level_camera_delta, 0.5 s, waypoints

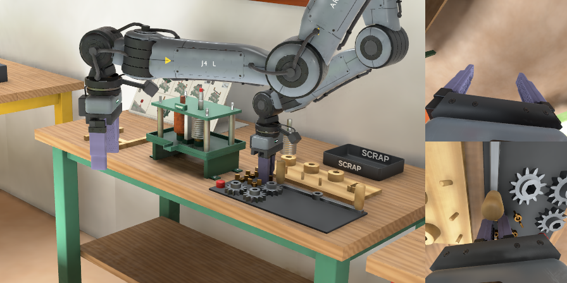R 158 653 1801, 0 100 0, -53 0 -85, 14. L -197 430 1296, 0 100 0, -9 0 -100, 94. Camera 673, 1 29 96, 100 -2 0

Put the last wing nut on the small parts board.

R500501500500500500518 L500500500
